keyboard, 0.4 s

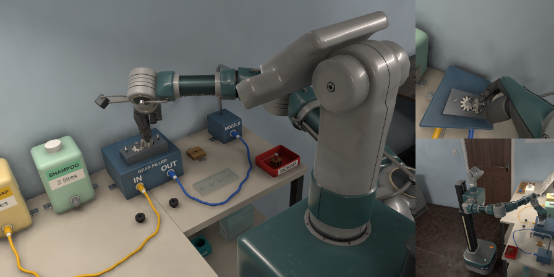R -214 538 876, 1 100 1, -25 -1 97, 3, tips 15 37 124, 24 56 125, 6 54 125, -10 43 56, -22 42 51. Base. Camera 1491, -4 54 84, 100 7 0

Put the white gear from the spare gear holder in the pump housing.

> a2 s3 q5 x3
